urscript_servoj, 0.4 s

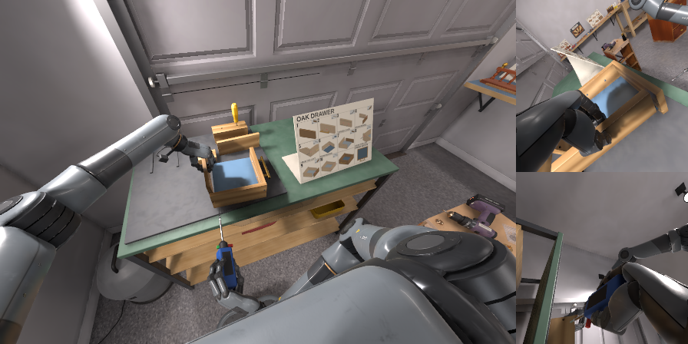R joints 24 30 -110 92 -99 -93 64, 282 22 56, 100 -7 1, 5 82 56, 36, tips 15 23 123, 26 73 125, 6 78 124, -15 69 121. L joints 69 31 -62 62 106 -66 -60, 645 17 110, 0 -1 -100, 8 100 -1, 8, tips 17 -33 123, 24 -58 125, 6 -57 125, -13 -57 121. Torso joints 720. Base. Camera 125 -26 633, 62 -22 -75, -33 -94 0
servoj([0.4195, 0.5255, -1.9270, 1.5974, -1.7262, -1.6250, 1.1186]) # right
rq_move(159) # right
set_thumb([0.015, 0.023, 0.123]) # right
set_index([0.026, 0.073, 0.125]) # right
set_middle([0.006, 0.078, 0.124]) # right
set_ring([-0.015, 0.069, 0.121]) # right
servoj([1.1996, 0.5365, -1.0862, 1.0804, 1.8425, -1.1494, -1.0550]) # left
rq_move(233) # left
set_thumb([0.017, -0.033, 0.123]) # left
set_index([0.024, -0.058, 0.125]) # left
set_middle([0.006, -0.057, 0.125]) # left
set_ring([-0.013, -0.057, 0.121]) # left
set_torso([0.720])
set_base([0.000, 0.000, 0.0000])

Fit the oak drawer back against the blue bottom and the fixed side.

servoj([0.4191, 0.5251, -1.9274, 1.5956, -1.7272, -1.6256, 1.1198]) # right
rq_move(198) # right
set_thumb([0.023, 0.067, 0.104]) # right
set_index([0.023, 0.044, 0.115]) # right
set_middle([0.006, 0.061, 0.119]) # right
servoj([1.1913, 0.5194, -1.1176, 1.0522, 1.8543, -1.1169, -1.0842]) # left
rq_move(255) # left
set_thumb([0.024, -0.079, 0.097]) # left
set_index([0.022, -0.030, 0.111]) # left
set_middle([0.006, -0.040, 0.115]) # left
set_ring([-0.012, -0.049, 0.118]) # left
set_torso([0.721])
set_base([0.000, 0.000, 0.0001])
